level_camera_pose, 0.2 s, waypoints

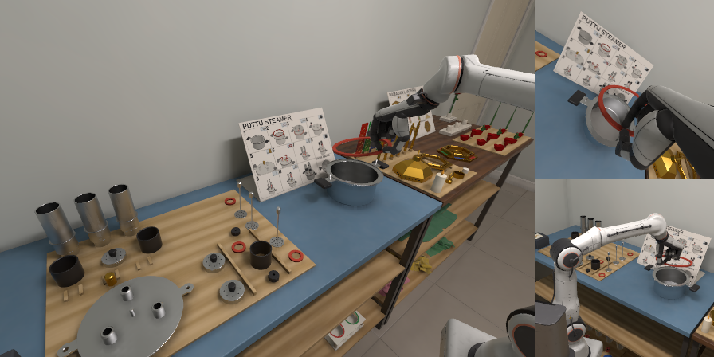R 387 352 789, 0 100 -1, -44 1 90, 0, tips 24 52 154, 26 78 157, 9 64 89, -14 61 80, -31 59 72. Base. Camera 571, 1 50 86, 100 -2 0
R597588447500600499456501590000t500500500i500500500m500500500r500500500l500500500 B500500500

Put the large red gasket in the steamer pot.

R596597447500600500457500590001t504519490i505479486l501500501
